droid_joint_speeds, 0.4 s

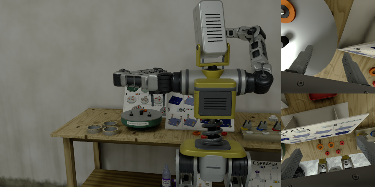R joints 137 5 -125 64 -37 90 -136, 478 -42 382, 1 0 -100, 0 -100 0, 110. L joints 87 65 -87 109 90 -90 43, 415 301 150, 0 -1 -100, -1 -100 1, 60. Torso joints 448. Base. Camera -1278 116 594, 96 17 -21, 17 -99 -3

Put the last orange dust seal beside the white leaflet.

[0.00, 0.00, 0.00, 0.00, 0.00, 0.00, 0.00, 0.00, -0.02, 0.04, 0.07, -0.71, -0.01, -0.04, -0.75, 0.45, 0.000, 0.000, 0.000, 0.000]
